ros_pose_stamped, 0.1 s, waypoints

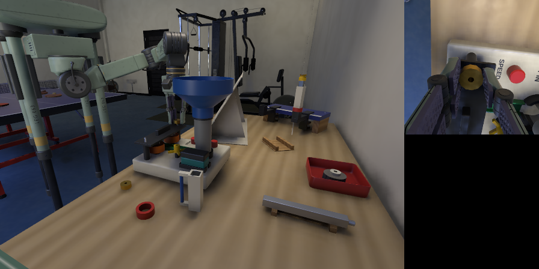R 637 197 126, 0 0 -100, 90 44 0, 25. Base. Camera 1183 -251 313, -65 68 -34, 73 69 0
pose: {position: {x: 0.6374, y: 0.1967, z: 0.1260}, orientation: {x: -0.529, y: -0.848, z: 0.002, w: 0.000}}
gripper: {position: 0.0251}
base: {forward: 0.0000, left: 0.0000, turn_left: 0.000}

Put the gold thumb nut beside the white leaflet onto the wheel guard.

pose: {position: {x: 0.6371, y: 0.1958, z: 0.1230}, orientation: {x: -0.529, y: -0.848, z: 0.002, w: 0.001}}
gripper: {position: 0.0156}
base: {forward: -0.0001, left: 0.0000, turn_left: 0.000}
